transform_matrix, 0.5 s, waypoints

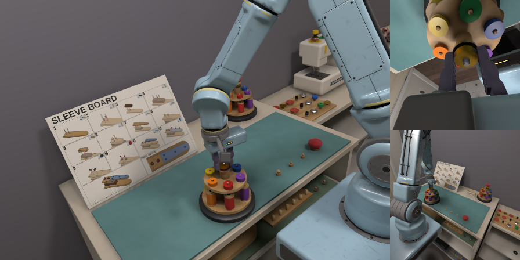R 378 206 151, -1 0 -100, -25 -97 0, 28. Camera -135 595 645, 72 -47 -51, -60 -79 -12
matrix: 0.968 -0.250 -0.008 0.378 -0.250 -0.968 0.003 0.206 -0.008 -0.001 -1.000 0.151; gripper: 0.028

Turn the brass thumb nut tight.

matrix: 0.374 -0.927 0.000 0.387 -0.927 -0.374 -0.002 0.198 0.002 0.000 -1.000 0.151; gripper: 0.000
